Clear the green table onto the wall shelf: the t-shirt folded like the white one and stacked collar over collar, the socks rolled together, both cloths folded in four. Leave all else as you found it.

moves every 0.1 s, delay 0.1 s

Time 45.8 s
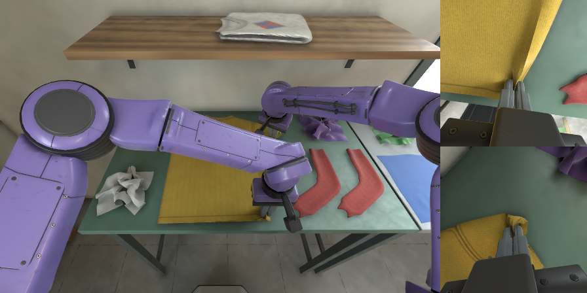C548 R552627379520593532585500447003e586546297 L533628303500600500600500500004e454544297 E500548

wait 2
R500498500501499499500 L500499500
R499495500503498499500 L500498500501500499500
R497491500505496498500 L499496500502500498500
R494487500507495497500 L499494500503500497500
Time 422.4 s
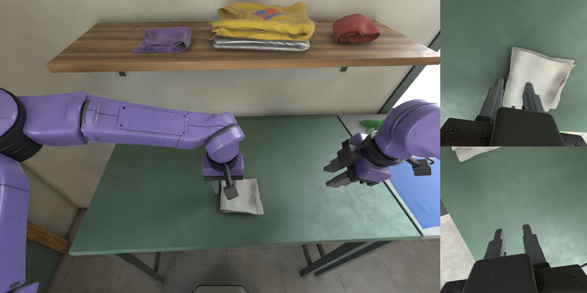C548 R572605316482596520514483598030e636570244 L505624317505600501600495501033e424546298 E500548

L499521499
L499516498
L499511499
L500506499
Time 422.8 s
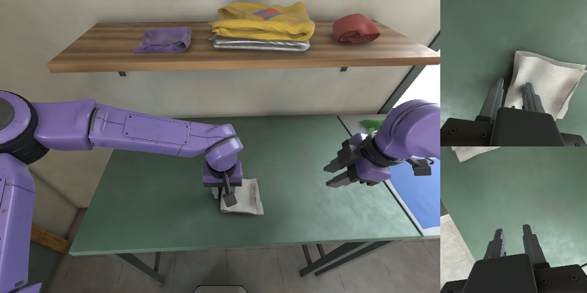C548 R572605316482596520514483598030e636569244 L505630317505600502600495500033e424548299 E500548

L500505500
L500503500
hold
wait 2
L501502499499500500492
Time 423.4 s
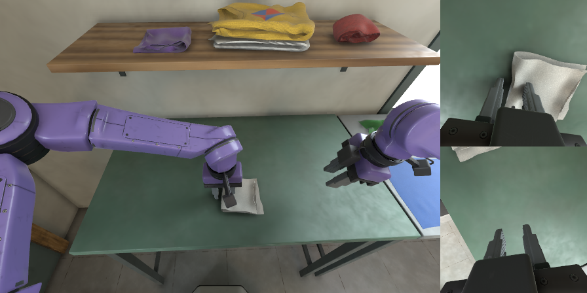C548 R572605316482596520514483598030e636570244 L505630317505600502600495500033e424549299 E500548

L503502499
L505502499499500500482
L506502499
L508502499499500499492
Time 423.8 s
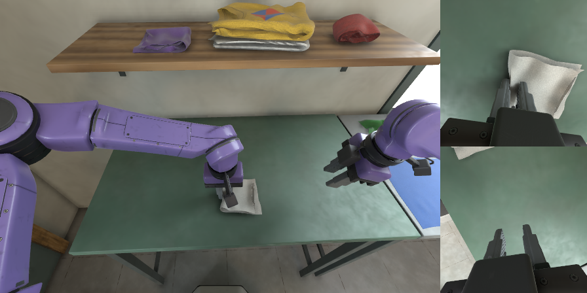C548 R572605316482596520514483598030e636570244 L506630317506600502600494500015e425549299 E500548

L510502500500500499492
L509503500500500499495
L506503500500500500495
L503503500500500500495
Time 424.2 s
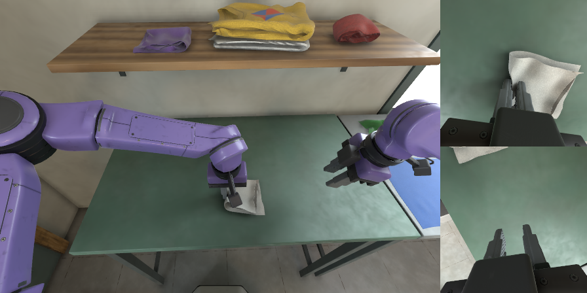C548 R572605316482596520514483598030e636570244 L509629317507600502600493500010e427549300 E500548

hold
L501503500
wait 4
L502496500500499499500
L503488500501498497500
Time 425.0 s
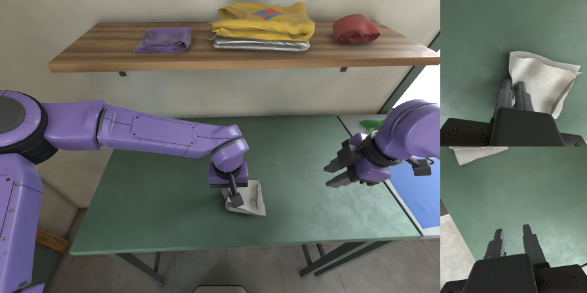C548 R572605316482596520514483598030e636570244 L509629317507600502600493501009e427549300 E500548

L505481501501497496500
L506478501502496496500
L508476500502496496500
L508477500502496496500
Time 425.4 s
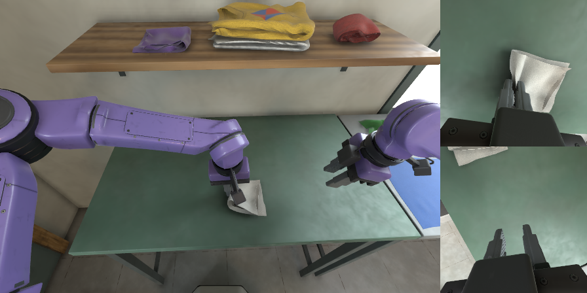C548 R572605316482596520514483598030e636569243 L511623317511599504599489504007e425547298 E500548

L507483500
hold
hold
hold
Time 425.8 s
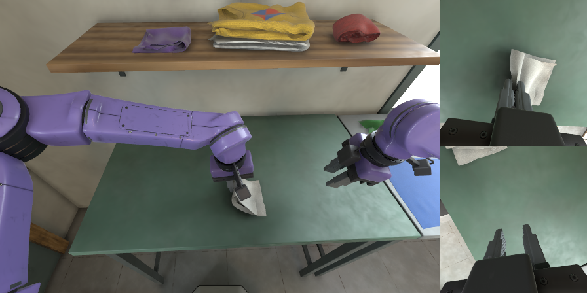C548 R572605316482596520514483598030e636569243 L512619317513599505599487506007e425546298 E500548

hold
L501491500500498500500
L501481500501495500500
L502468500502492501500
L501459500502489501500
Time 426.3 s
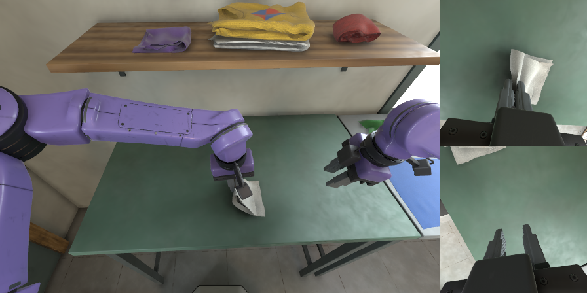C549 R572605316482596520514483598030e636569243 L513616317513599506599486509007e425543296 E500548

L501456501502487501500
L500458501502485501500
L496465501502483500500
L491471501502481500500
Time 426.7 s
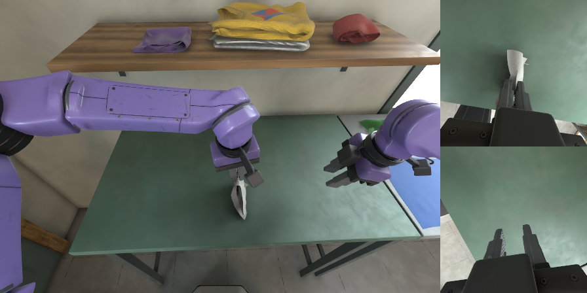C548 R572605316482596520514483598030e636569244 L513603317511599510597487522007e426537293 E500548

L483476501502480499500
L477479501501479499500
L470481501501479498500
L465483501501478498500
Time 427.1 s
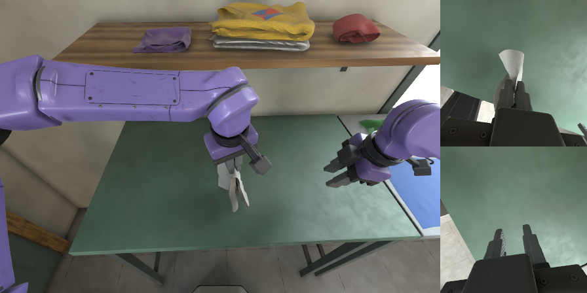C548 R572605316482596520514483598030e636570243 L508595317509599514590486542007e420534289 E500548

L460485501502478498500
L457486501502478498500
L456487501501478499500
L456487502501478499500
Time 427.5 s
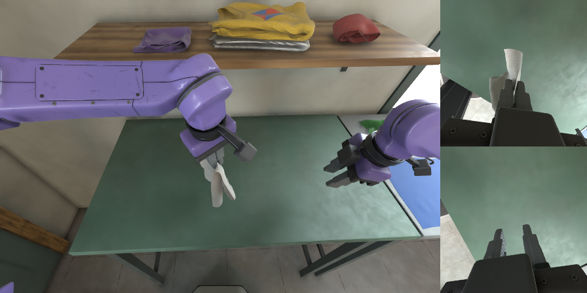C548 R572605316482596520514483598030e636570243 L497591318508598517579483559007e412533285 E500548

L457488501501478499500
L459488501502478498500
L460488501502479498500
L462488501502479497500
